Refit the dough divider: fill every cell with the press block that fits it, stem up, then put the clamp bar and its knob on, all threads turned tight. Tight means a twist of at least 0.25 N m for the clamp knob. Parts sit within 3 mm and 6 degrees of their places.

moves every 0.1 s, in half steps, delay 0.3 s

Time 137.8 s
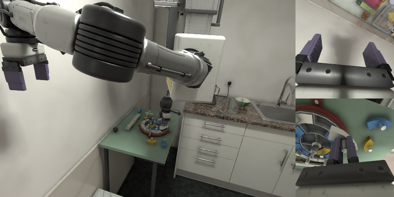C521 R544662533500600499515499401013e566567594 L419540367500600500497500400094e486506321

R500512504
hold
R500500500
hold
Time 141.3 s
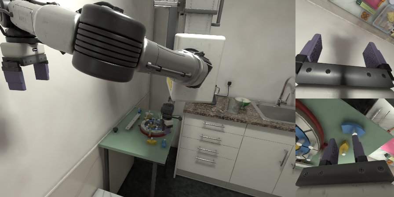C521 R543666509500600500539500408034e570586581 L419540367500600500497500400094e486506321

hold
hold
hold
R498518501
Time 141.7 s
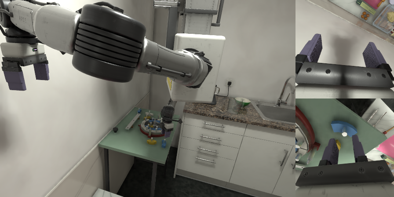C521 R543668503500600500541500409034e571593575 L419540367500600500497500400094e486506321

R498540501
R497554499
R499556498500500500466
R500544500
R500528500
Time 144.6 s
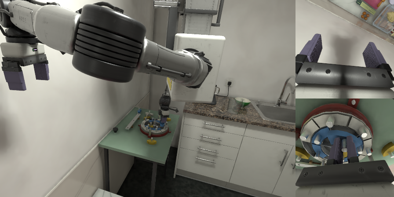C521 R543668553500600500521500402013e560556599 L419540367500600500497500400094e486506321

R500512500
R500526500
R499534498
R497534499
R498528501
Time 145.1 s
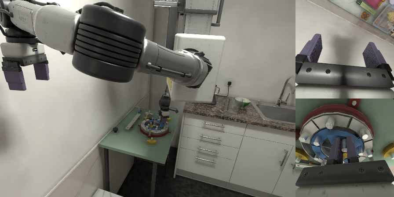C521 R543670553500600500521500402013e561558599 L419540367500600500497500400094e486506321

R500518500
R500508500
hold
hold
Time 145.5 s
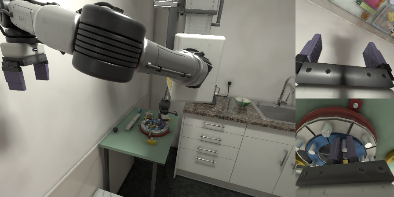C521 R543676553500600500522500402013e563563596 L419540367500600500497500400094e486506321

R500500500
hold
hold
hold
R500500500500500500510
R500500500500500500509
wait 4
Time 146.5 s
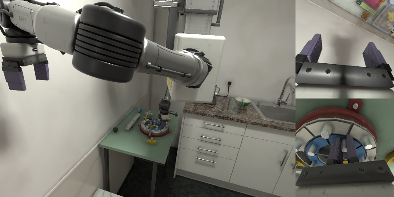C521 R543677553500600500521500402013e563564596 L419540367500600500497500400094e486506321

R500494500
R501476502
R503452510500496500500
R508424528500484500500
R514416551500470500512
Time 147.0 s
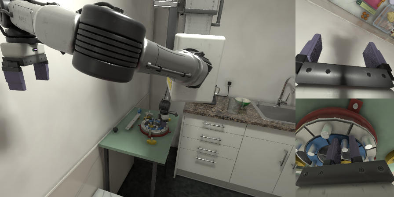C521 R543676552500600500521500402022e563564596 L419540367500600500497500400094e486506321

R523436581500454500500
R532470597500444500500
R534498606500438500500
R534514605499438498500
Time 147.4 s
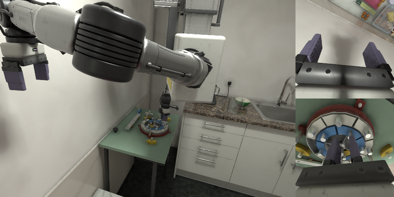C521 R545663558500600500532500405022e557549602 L419540367500600500497500400094e486506321

R532526601499442498500
R529530591500448500500
R525530575500456500500
R519524556502466499500
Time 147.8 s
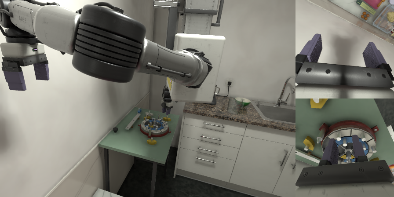C521 R551660579500600500569500427034e549536605 L419540367500600500497500400094e486506321

R511516537503478501500
R507510521501488502500
R503504510500496500500
hold
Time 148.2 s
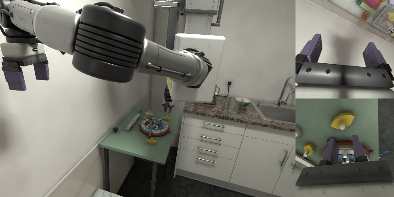C521 R557666595500600499588499453034e552539604 L419540367500600500497500400094e486506321

hold
R502500499
R502508499
R500526500
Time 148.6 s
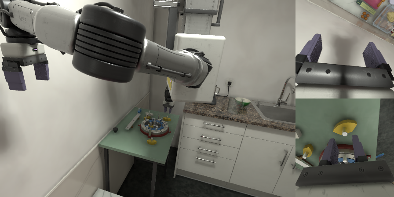C521 R557667598500600500591500458034e552540604 L419540367500600500497500400094e486506321

R499544498
R498556496
R499554498500500500466
R499540498
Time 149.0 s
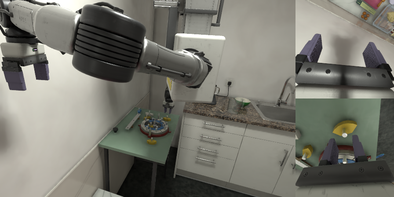C521 R558670598500600500591500458034e554542604 L419540367500600500497500400094e486506321

R500522500
R500510500
hold
hold
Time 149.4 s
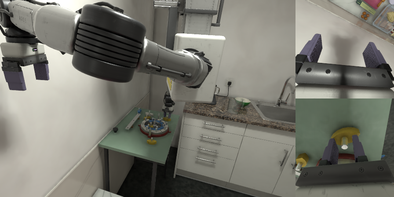C521 R557680598500600500591500458034e556552601 L419540367500600500497500400094e486506321

hold
hold
hold
R500482500
